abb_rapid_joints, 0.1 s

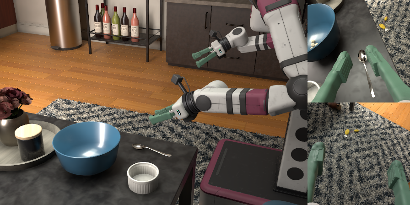R joints -26 28 98 -92 30 -70, 360 -262 577, 78 38 -50, 42 -91 -3, 100. L joints -33 40 116 -150 22 7, 330 308 587, 84 -6 -55, -7 -100 0, 24. Torso joints 518. Camera -12 1198 1119, 33 -83 -45, -93 -37 0
T_ROB_R: MoveAbsJ [-25.5,27.7,97.8,-92.1,30.1,-70.4], vmax, fine, tool0;
T_ROB_R: g_MoveTo 100.0;
T_ROB_L: MoveAbsJ [-33.4,39.7,115.9,-149.9,21.6,7.2], vmax, fine, tool0;
T_ROB_L: g_MoveTo 24.2;
Set_torso [518.3];

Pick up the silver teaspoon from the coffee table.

T_ROB_R: MoveAbsJ [-25.7,28.3,99.0,-93.4,30.0,-68.2], vmax, fine, tool0;
T_ROB_L: MoveAbsJ [-33.3,40.7,117.0,-151.2,22.4,9.6], vmax, fine, tool0;
Set_torso [506.1];
